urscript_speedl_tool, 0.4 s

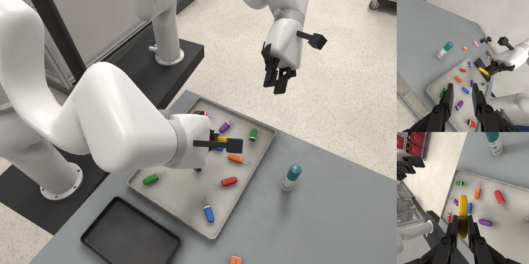R 4 467 315, 45 73 51, -9 60 -79, 17. L 176 451 477, -27 39 -88, -74 -67 -7, 34. Camera 1465, -3 81 59, 100 3 0

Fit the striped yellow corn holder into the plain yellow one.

speedl(in_tool([-0.086, 0.093, -0.014, -0.45, -0.03, -0.57]), a=5) # right
rq_move(255) # right
speedl(in_tool([-0.041, -0.020, 0.033, 0.18, -0.39, 0.60]), a=5) # left
rq_move(159) # left
